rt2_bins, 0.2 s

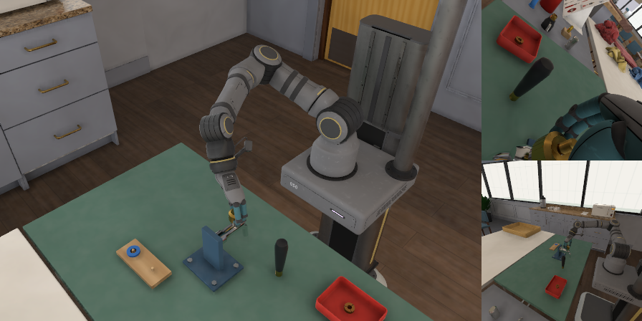R 444 -9 127, 0 -1 -100, 43 90 -1, 28, tips 12 18 104, 21 58 105, 5 59 105. Base. Camera 943 516 899, -54 -55 -64, -72 70 0

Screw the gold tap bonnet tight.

0 128 128 128 128 128 49 214 128 128 128 128 128 128 128 128 128 128 128 128
